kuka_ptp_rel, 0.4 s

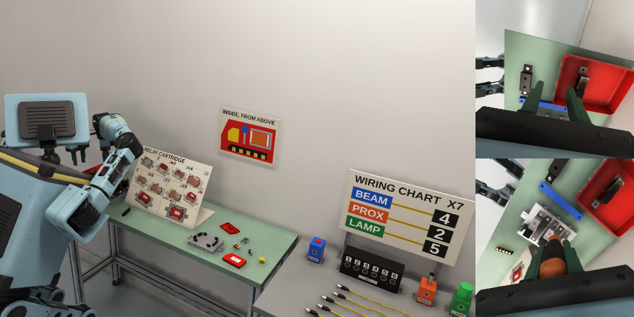R joints 152 -3 -96 72 -60 93 112, 479 77 190, 1 -1 -100, 63 78 0, 29. L joints 135 55 -83 112 104 -103 -31, 464 269 131, 0 0 -100, 100 0 0, 40. Torso joints 336. Base. Camera -694 -1318 979, 81 44 -40, 50 -86 6

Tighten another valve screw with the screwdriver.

R: PTP_REL {A1 -4.59, A2 0.35, A3 6.51, A4 0.22, A5 -6.24, A6 4.11, A7 -49.12}
R: GRIP(0.0)
